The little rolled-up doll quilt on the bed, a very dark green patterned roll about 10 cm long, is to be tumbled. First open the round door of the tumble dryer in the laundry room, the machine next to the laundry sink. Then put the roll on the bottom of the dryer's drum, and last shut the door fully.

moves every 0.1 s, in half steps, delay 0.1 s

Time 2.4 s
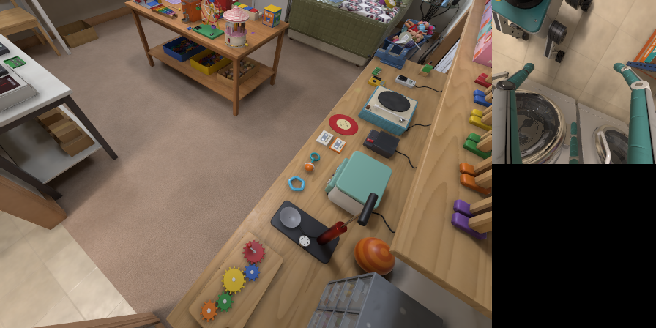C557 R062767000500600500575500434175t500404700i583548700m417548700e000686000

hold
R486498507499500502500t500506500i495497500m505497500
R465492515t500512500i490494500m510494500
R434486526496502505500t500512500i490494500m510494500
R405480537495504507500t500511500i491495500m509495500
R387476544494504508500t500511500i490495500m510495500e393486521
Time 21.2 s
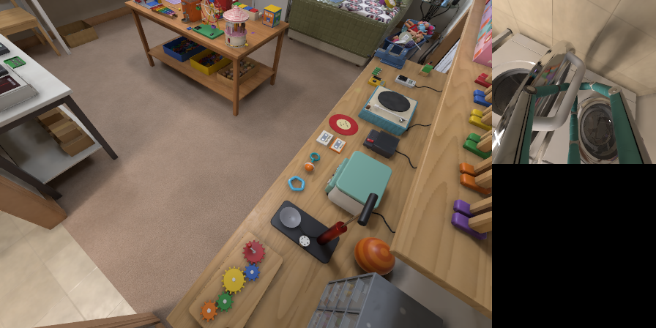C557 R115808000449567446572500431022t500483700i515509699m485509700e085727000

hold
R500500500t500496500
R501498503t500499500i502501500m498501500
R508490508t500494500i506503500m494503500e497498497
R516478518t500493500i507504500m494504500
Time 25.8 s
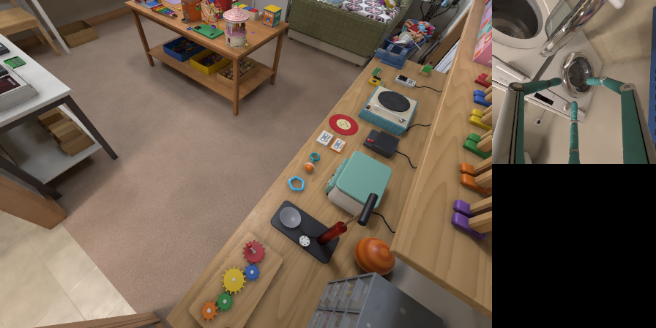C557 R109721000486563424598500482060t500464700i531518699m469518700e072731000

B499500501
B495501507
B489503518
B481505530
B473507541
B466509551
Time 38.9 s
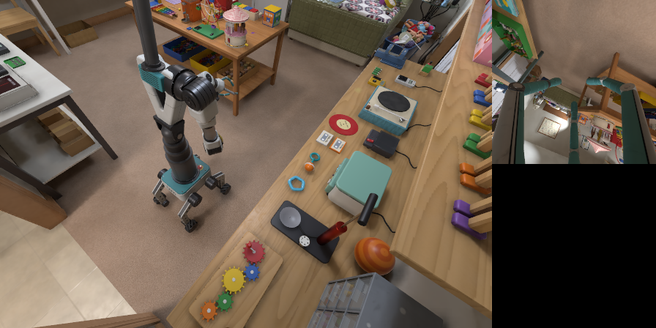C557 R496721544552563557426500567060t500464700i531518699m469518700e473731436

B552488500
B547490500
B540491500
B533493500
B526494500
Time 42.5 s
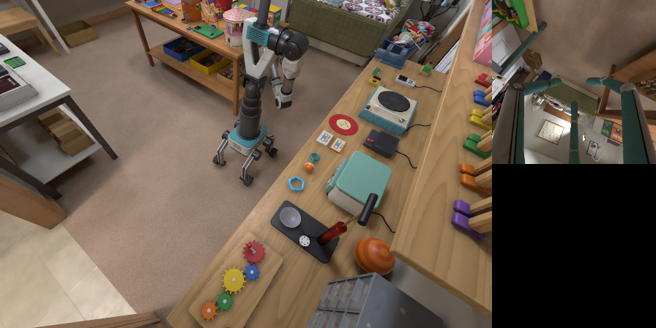C557 R607721647552563557426500567060t500464700i531518699m469518700e585731539

B548492500
B541493500
B535495500
B528496500
B521497500
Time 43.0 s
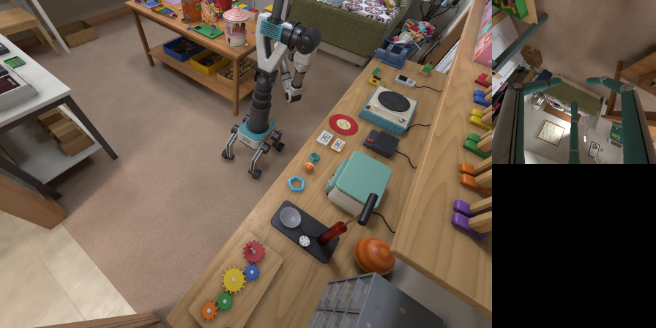C557 R624721663552563558426500567060t500464700i531518699m469518700e600731554

B513498501
B506499500
B503499500
B505500500
B510500500
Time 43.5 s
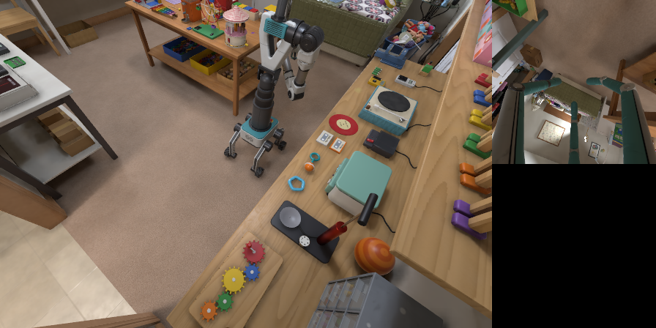C557 R627721667552563558426500567060t500464700i531518699m469518700e604731557

B515500500
B520500500
B524500500
B528500500
B532500500
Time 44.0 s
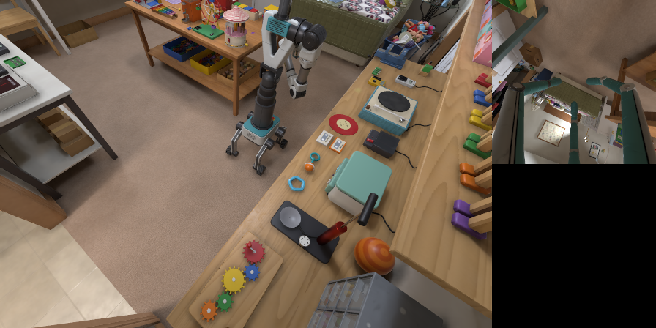C557 R633721675552563558426500567060t500464700i531518699m469518700e610731565

B537500499
B541500499
B544500500
B547500500
B551500500
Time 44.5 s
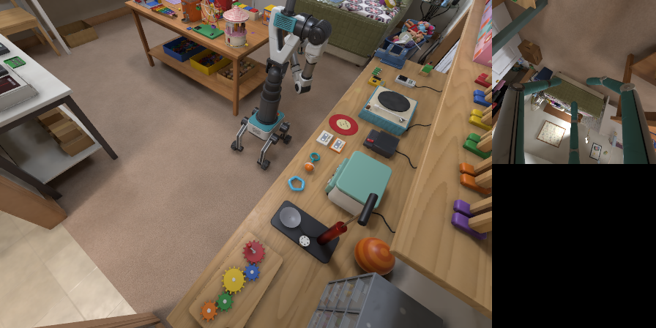C557 R646721691552563557426500567060t500464700i531518699m469518700e624731583

B555500500
B558500500
B561500499
B564500499
B566500499
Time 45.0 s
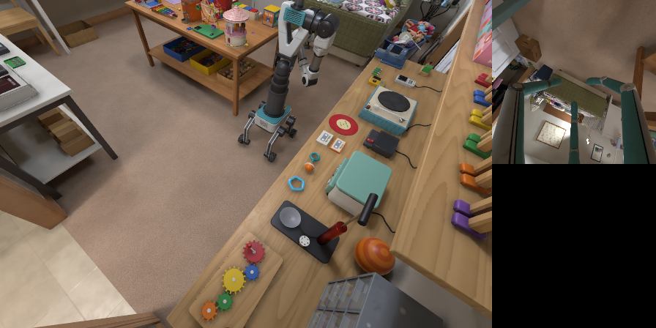C557 R665721715552563557426500567060t500464700i531518699m469518700e643731608

B568500500
B571500500
B573500500
B574500499
B575500499
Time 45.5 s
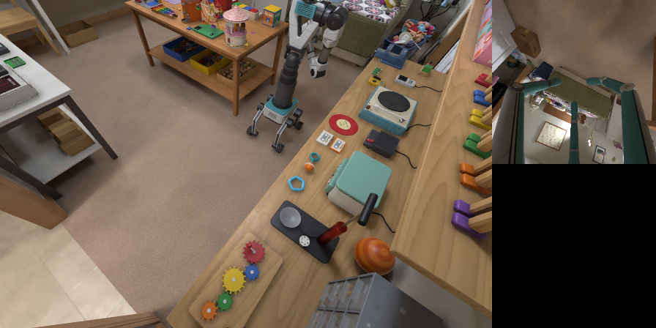C557 R687721745552563557426500567060t500464700i531518699m469518700e665731637

B576500499
B577500500
B577500500
B577500500
B577500499
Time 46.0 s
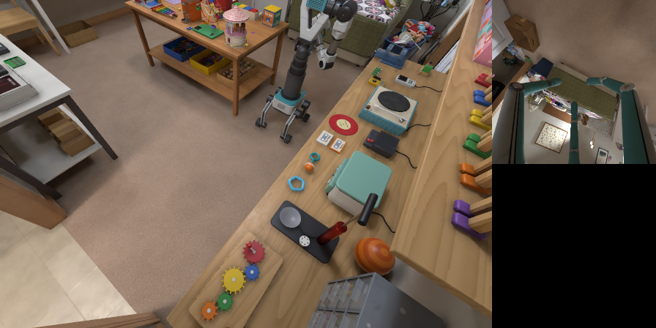C557 R712721777552563557426500567060t500464700i531518699m469518700e690731670

B577500499
B577500499
B576500500
B575500500
B573500500
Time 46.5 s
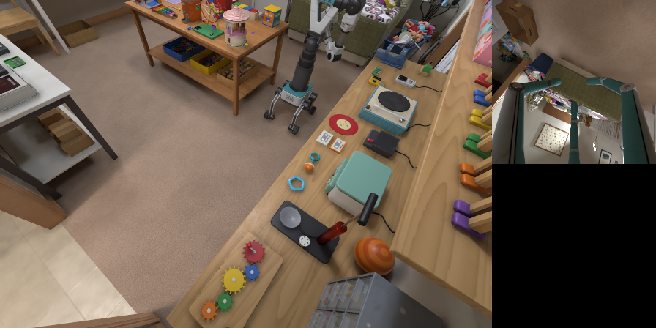C557 R737721809552563557426500568060t500464700i531518699m469518700e715731702

B572500499
B570500499
B568500500
B565500500
B563500500
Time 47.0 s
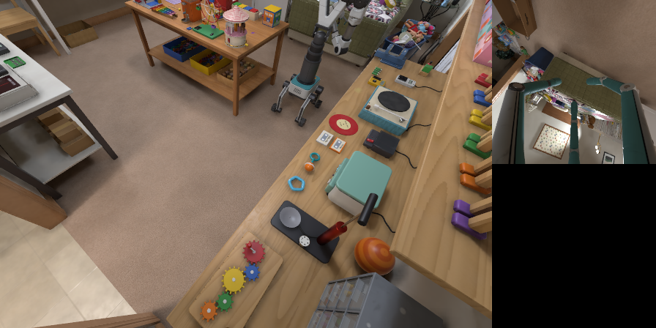C557 R760721838552563557426500568060t500464700i531518699m469518700e737731731

B560500499
B557500499
B554500500
B551500500
B547500500
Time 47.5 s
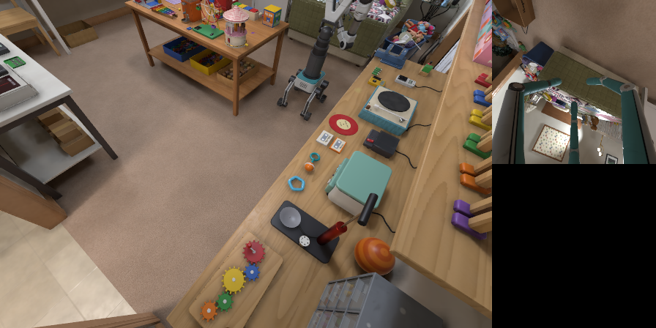C557 R779721863553563557427500568060t500464700i531518699m469518700e756731754

B543500500
B539500500
B535500499
B531499499
B527500500
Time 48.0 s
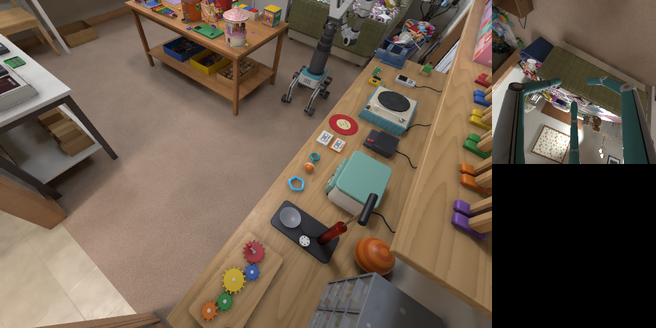C557 R793721879553563557427500568060t500464700i531518699m469518700e768731770

B523500500
B518500500
B514500500
B509500500
B505500500
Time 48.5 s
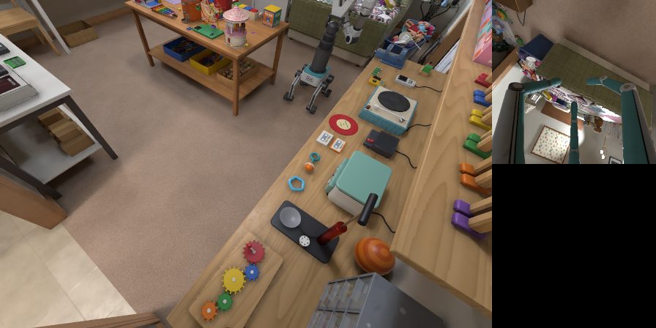C557 R799721887553563557427500568060t500464700i531518699m469518700e774731777

B503499500
B506498500
B513497500
B520495500
B527493500
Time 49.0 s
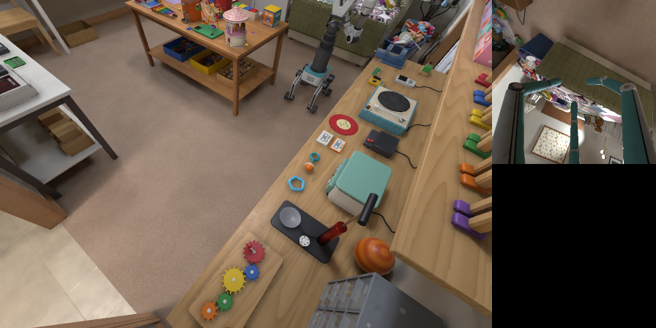C557 R802721890553563557427500568060t500464700i531518699m469518700e778731781

B534491500
B540489500
B545487500
B550486500
B555485500
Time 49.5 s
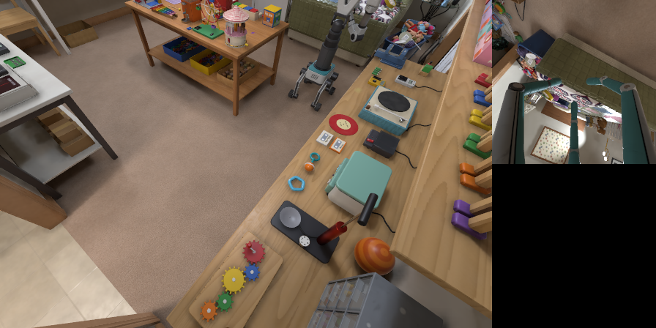C557 R819721903553563557427500568060t500464700i531518699m469518700e796731794

B559485500
B563484500
B566482500
B568481500
B570481501
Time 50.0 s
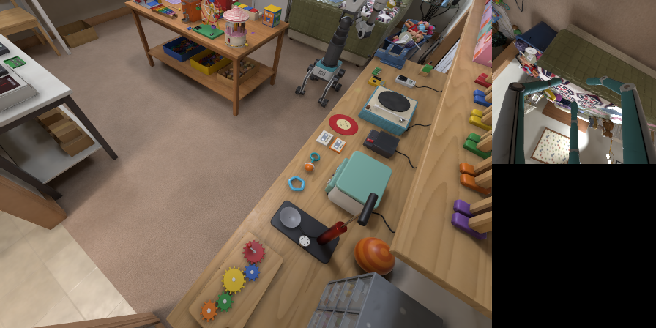C557 R846721923553563557427500568060t500464700i531518699m469518700e824731815

B572481501
B572481500
B572481500
B571481500
B570481500
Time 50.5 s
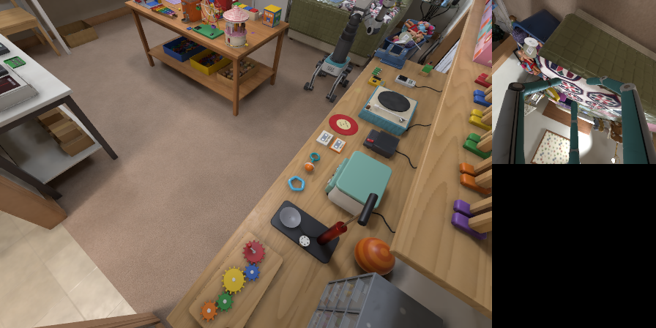C557 R877721947553563557427500568060t500464700i531518699m469518700e855731839

B567481500
B565482500
B561483500
B558485500
B553486500
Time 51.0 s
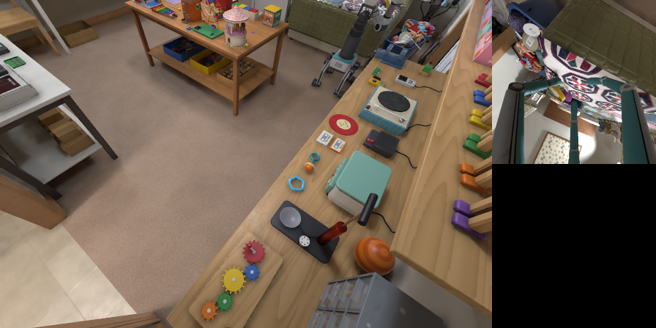C557 R906721968552563557427500568060t500464700i531518699m469518700e883731860

B548487500
B543488500
B537490500
B531492500
B524494500
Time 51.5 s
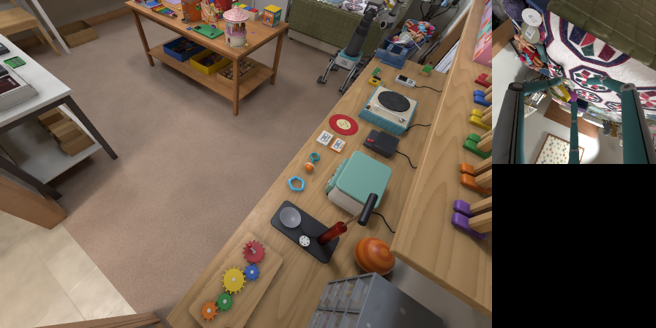C557 R926721983552563557427500568060t500464700i531518699m469518700e901731874

B518495500
B511497500
hold
hold
hold
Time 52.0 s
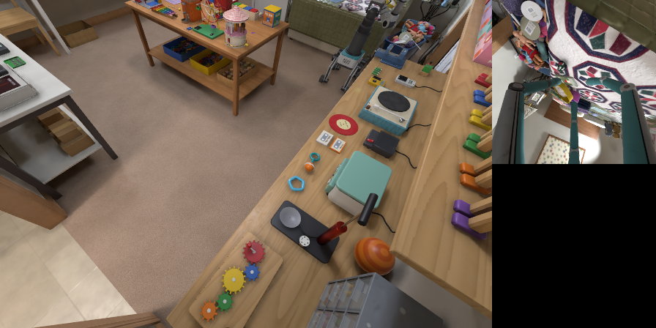C557 R931721987553563557427500568060t500464700i531518699m469518700e906731877

Re525498502 B500500500
Re566492509
Re604484517
Re623474523
Re626466527
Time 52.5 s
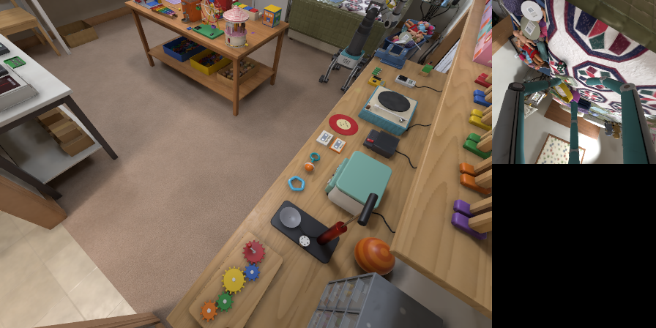C557 R931721987553563557427500568060t500464700i531518699m469518700e919729879

R498498499e622460530
Re615452533
Re609448535
Re605442535
Re600436537
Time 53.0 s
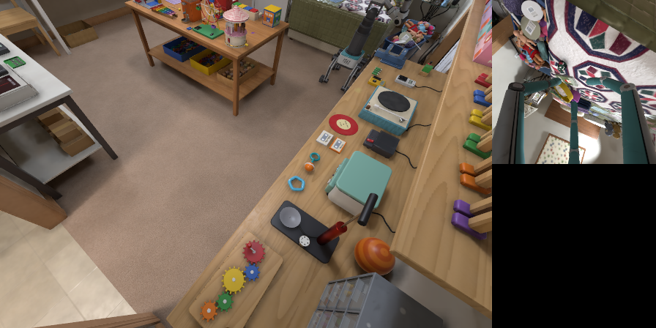C557 R931721987553563557427500568060t500464700i531518699m469518700e943720886

Re594432539
Re587428540
Re583424541
R498498499e576418542
Re571414542
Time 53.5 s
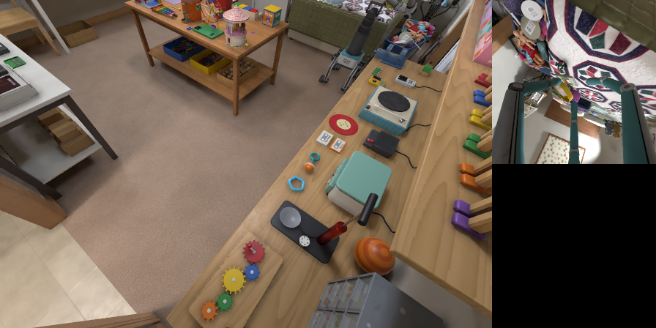C557 R931721987553563557427500568060t500464700i531518699m469518700e961705895

Re564412543
Re560408544
Re552406545
Re546402544
Re541398546
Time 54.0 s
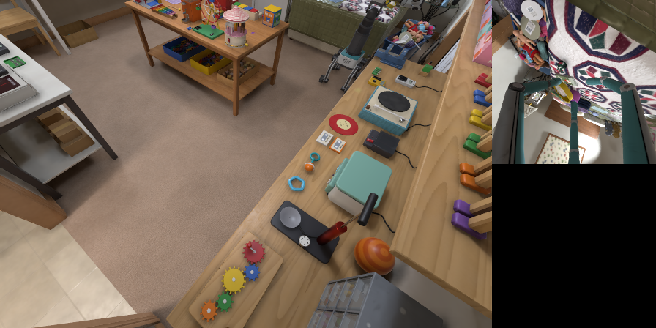C557 R931721988553562557427500568060t500464700i531518699m469518700e972686905

R504498502497500503500t500496500i504502500m496502500e537398540
R513500510490500507500t500495500i505503500m495502500e535410524
R528502521482500512500i504502500e534430502
R543504532473498517500
R555504539467498521500
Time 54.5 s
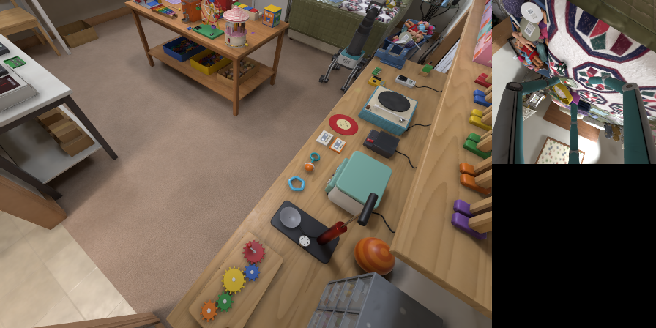C557 R934722989550568554426501568069t500459700i535521699m465520700e979669910

R561504544465498524500
R562506547463498525500
R562506547465498526500
R562506547463498525500
R562506547465498526500
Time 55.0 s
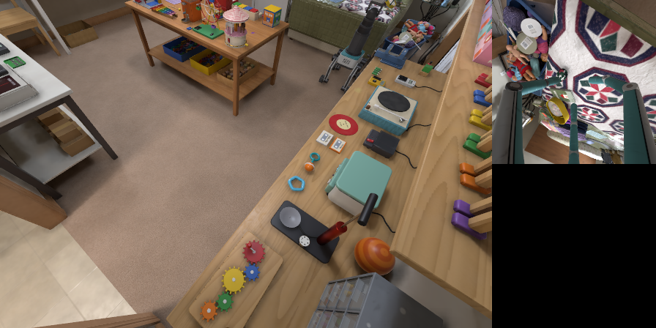C557 R946725997537587534425506566070t500459700i536520699m464520700e983660908

R562506549465498526500
R562508549465498524500e488468536
R562508547464498523500
R562508549464498523500
R559508545466498522500
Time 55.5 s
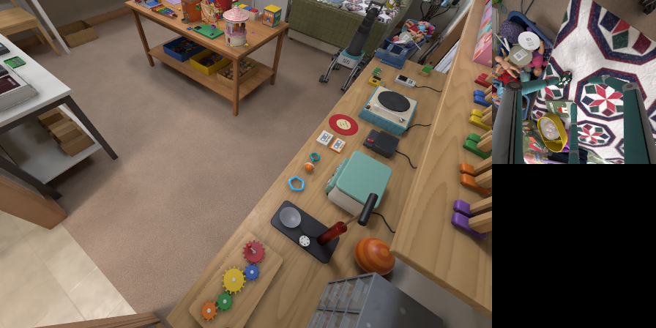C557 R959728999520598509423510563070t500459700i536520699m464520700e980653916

R548506536474500519500
R533504525482500512500
R517500512490500507500
hold
R500498500
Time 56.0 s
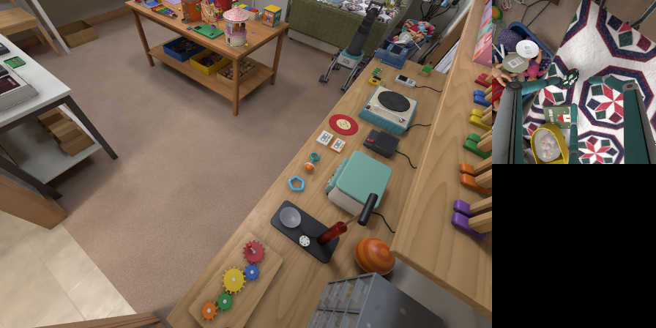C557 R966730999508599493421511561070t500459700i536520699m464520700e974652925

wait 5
R498496499
hold
hold
R500510500
R502524501500502500500
R504542502500504500500
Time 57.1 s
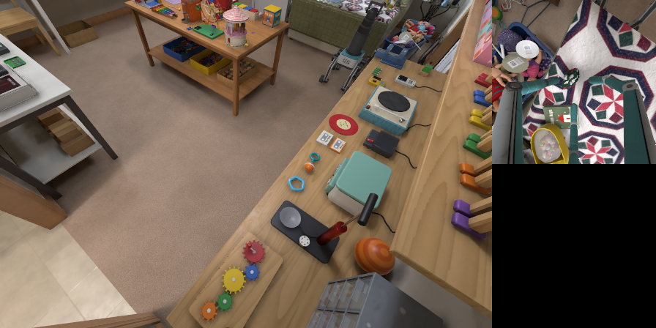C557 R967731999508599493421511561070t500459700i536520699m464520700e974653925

R505552502500506500500
R508558501500506500500
R508560501502506501500e487526505
R508562501503506499500
R508558501503506499500
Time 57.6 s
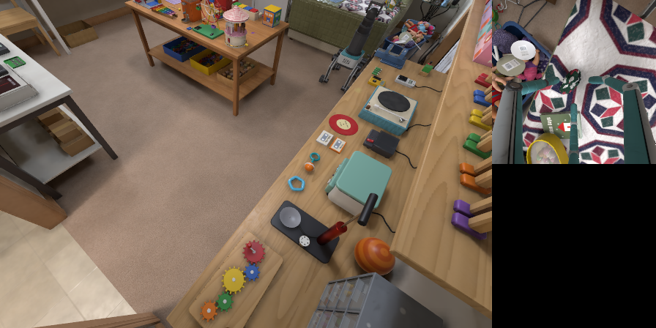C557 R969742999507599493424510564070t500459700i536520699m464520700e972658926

R504550500500506500500
R504534502
hold
hold
hold
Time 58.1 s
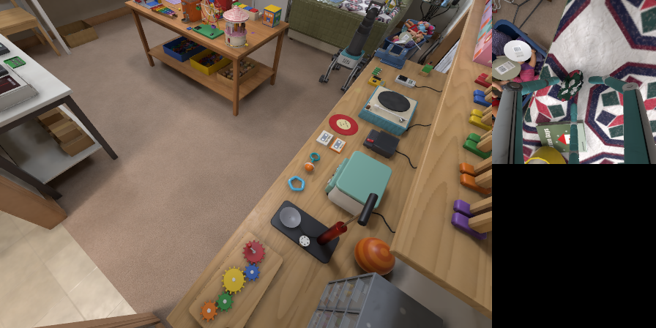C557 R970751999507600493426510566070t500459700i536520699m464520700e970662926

R498498499t500503500i498499500m503499500
Rt500505500i496498500m505497500
Rt500505500
Rt500505500i496498500m505497500
Rt500505500i496498500m505497500
Rt500505500i496497500m505497500
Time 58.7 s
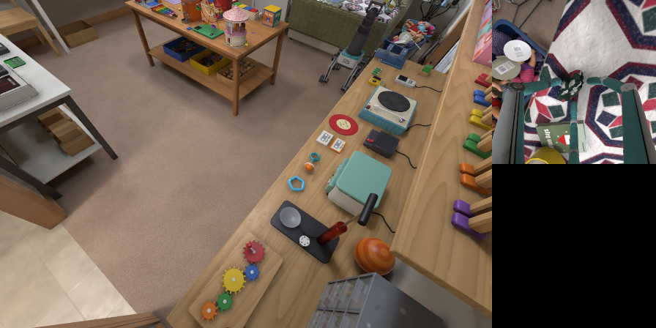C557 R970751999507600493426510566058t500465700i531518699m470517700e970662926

Rt500505500i496497500m505497500
Rt500505500i496497500m505497500
Rt500505500i496498500m505497500
Rt500501500i499500500m505497500
Rt500502499i498499499m503499499
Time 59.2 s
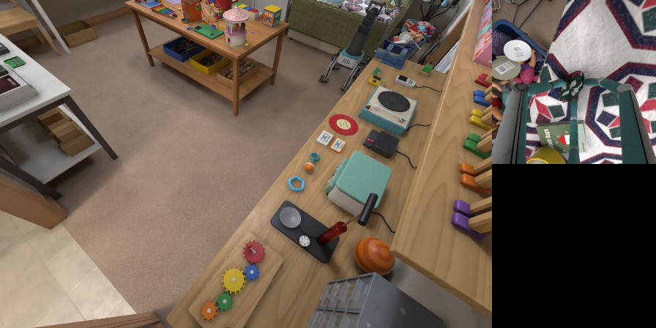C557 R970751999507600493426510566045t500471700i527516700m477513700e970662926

Rt500508498i490494498m510494497
Rt500515496i482489495m517490494
Rt500518495i479487493m520487492
R498496499t500518495i481486493m517488493
R498488499i488486495m513486494
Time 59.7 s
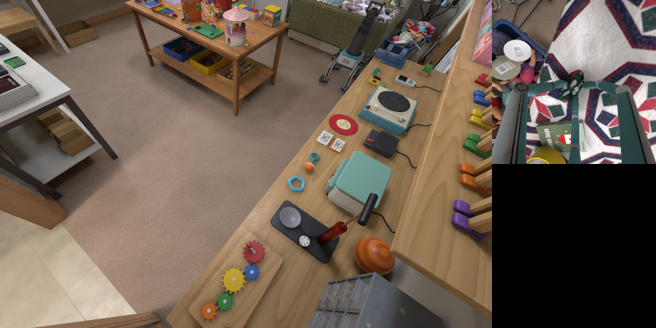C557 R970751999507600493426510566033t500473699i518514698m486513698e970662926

R498474499i492486496m509486495
R498448499m508485496
R495428496503500499500
R486420483504500495500t500516496i494487497m506484496
R473424466508500492500e542468459
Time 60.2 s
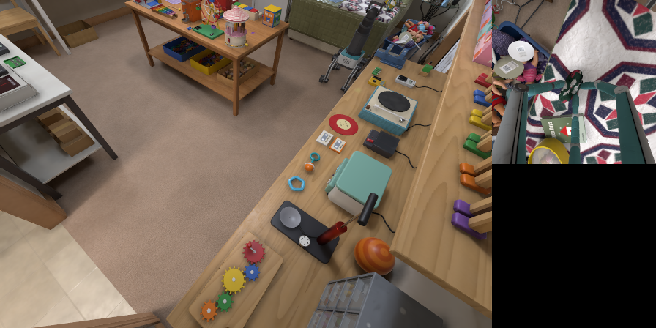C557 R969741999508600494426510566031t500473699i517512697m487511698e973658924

R458432447513500490500i496487497
R445440430516500488500t500517495m505485495
R439444421519500486500
R437446420520500485500t500518495i497488497m504484496
R442454429516500488500
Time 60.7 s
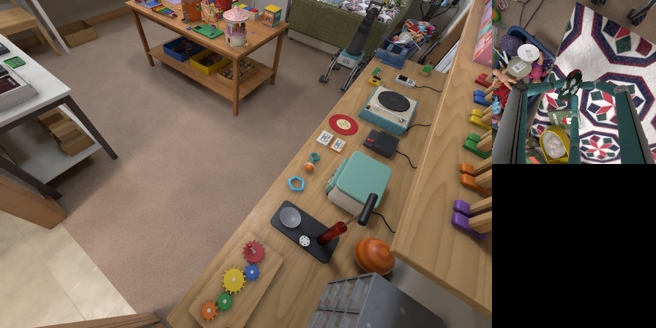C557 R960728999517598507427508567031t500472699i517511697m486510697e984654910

R451462442513500490500i498488498m503484497
R468476464507500494500
Ri499488498m504485496
hold
R496498498
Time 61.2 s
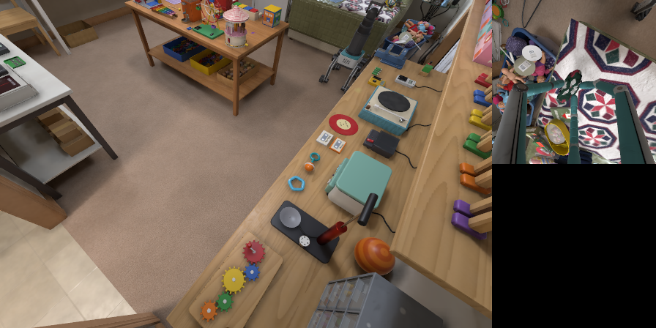C557 R954724992522597512427508568031t500472699i517510697m485509698e987653905

hold
hold
B500500498
B500501492
B499503482
B498504472
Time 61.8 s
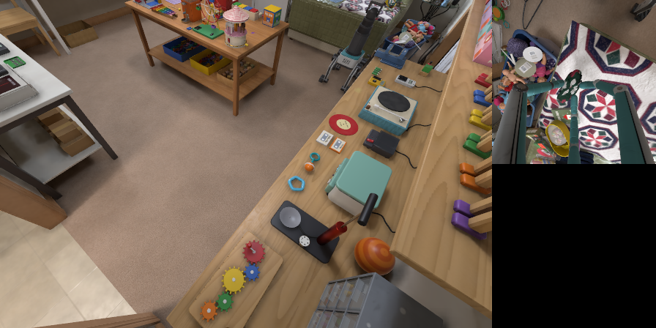C557 R956724989522597512429508570031t500472699i517510697m485509698e986654902

B498506463
B498507455
B497508447
B496509440
B496511433
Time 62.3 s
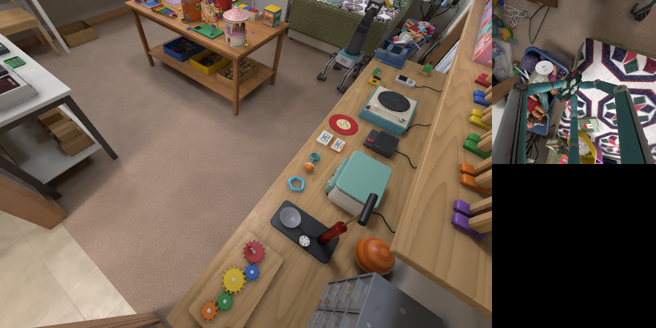C557 R969724971524597508442508581031t500472699i517510697m485509698e984653879

B496512427
Rt500519495i500488498 B496512423
B495512420
B495512418
B495513417
